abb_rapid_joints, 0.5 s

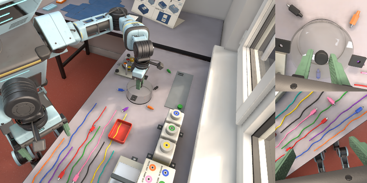R joints 145 10 -88 87 -72 96 -102, 499 9 199, 0 0 -100, 0 -100 0, 110. L joints 81 93 -41 116 93 -92 51, 401 485 77, 0 0 -100, 45 -89 0, 33. Torso joints 253. Base. Camera 858 3 732, -48 49 -73, 67 74 6
T_ROB_R: MoveAbsJ [144.5,10.4,-88.0,86.8,-72.3,96.1,-102.3], vmax, fine, tool0;
T_ROB_R: g_MoveTo 110.0;
T_ROB_L: MoveAbsJ [80.6,92.6,-41.1,116.4,93.0,-92.0,51.2], vmax, fine, tool0;
T_ROB_L: g_MoveTo 33.0;
Set_torso [253.5];
Set_base [0.0,0.0,0.0];

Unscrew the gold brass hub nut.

T_ROB_R: MoveAbsJ [144.5,10.4,-88.0,86.8,-72.3,96.1,-102.2], vmax, fine, tool0;
T_ROB_L: MoveAbsJ [86.3,96.4,-43.3,117.2,96.7,-94.1,42.9], vmax, fine, tool0;
T_ROB_L: g_MoveTo 37.7;
Set_base [-0.1,0.1,0.0];
